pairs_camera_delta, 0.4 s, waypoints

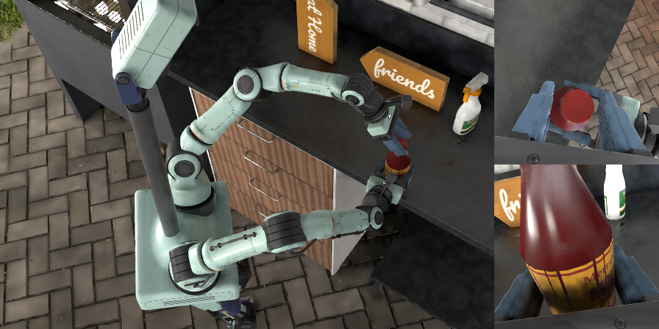R 437 3 1747, 52 -63 58, 86 38 -36, 69. L 420 -58 1639, 64 59 50, -35 80 -49, 49. Camera 1564, -11 -56 -82

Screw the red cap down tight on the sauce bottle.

R: position x=+0 y=+0 z=+0 rotation rx=+0.0 ry=+0.1 rz=+0.0 grip=-11 | L: position x=+1 y=-1 z=+0 rotation rx=-4.6 ry=-21.9 rz=-32.3
